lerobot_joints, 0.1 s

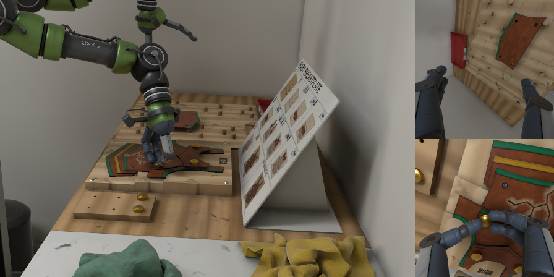R joints -14 -6 83 -41 -73 -91, 421 -207 10, -1 0 -100, -43 90 1, 10, tips 0 -12 127, 12 15 131, -12 15 130. L joints 7 -13 121 0 -111 0, 442 269 196, 58 8 -81, -80 -11 -59, 126, tips 0 75 145, 12 -74 147, -12 -74 147. Torso joints 832. Base. Camera 465 -1261 453, 6 94 -33, 100 -5 4
{"right_j1.pos": -13.8, "right_j2.pos": -6.2, "right_j3.pos": 83.0, "right_j4.pos": -40.7, "right_j5.pos": -72.9, "right_j6.pos": -90.8, "right_grip.pos": 8, "right_thumb_x.pos": 0.0, "right_thumb_y.pos": -12.3, "right_thumb_z.pos": 127.3, "right_index_x.pos": 11.5, "right_index_y.pos": 14.6, "right_index_z.pos": 131.2, "right_middle_x.pos": -11.5, "right_middle_y.pos": 14.6, "right_middle_z.pos": 130.5, "left_j1.pos": 7.4, "left_j2.pos": -13.2, "left_j3.pos": 120.7, "left_j4.pos": -0.2, "left_j5.pos": -111.3, "left_j6.pos": 0.4, "left_grip.pos": 100, "left_thumb_x.pos": 0.0, "left_thumb_y.pos": 75.2, "left_thumb_z.pos": 145.4, "left_index_x.pos": 11.5, "left_index_y.pos": -74.1, "left_index_z.pos": 146.5, "left_middle_x.pos": -11.5, "left_middle_y.pos": -74.1, "left_middle_z.pos": 146.5, "t1.pos": 831.9, "forward.pos": 0.0, "left.pos": 0.0, "turn_left.pos": 0.0}

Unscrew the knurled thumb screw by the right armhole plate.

{"right_j1.pos": -10.3, "right_j2.pos": -11.7, "right_j3.pos": 88.1, "right_j4.pos": -33.7, "right_j5.pos": -49.2, "right_j6.pos": -123.3, "right_grip.pos": 0, "right_thumb_x.pos": 0.0, "right_thumb_y.pos": -6.6, "right_thumb_z.pos": 124.7, "right_index_x.pos": 11.5, "right_index_y.pos": 6.9, "right_index_z.pos": 127.0, "right_middle_x.pos": -11.5, "right_middle_y.pos": 9.3, "right_middle_z.pos": 127.5, "left_j1.pos": 7.4, "left_j2.pos": -13.2, "left_j3.pos": 120.6, "left_j4.pos": -0.2, "left_j5.pos": -111.3, "left_j6.pos": 0.4, "left_grip.pos": 100, "left_thumb_x.pos": 0.0, "left_thumb_y.pos": 75.2, "left_thumb_z.pos": 145.4, "left_index_x.pos": 11.5, "left_index_y.pos": -74.1, "left_index_z.pos": 146.5, "left_middle_x.pos": -11.5, "left_middle_y.pos": -74.1, "left_middle_z.pos": 146.5, "t1.pos": 831.8, "forward.pos": 0.0, "left.pos": 0.0, "turn_left.pos": 0.0}
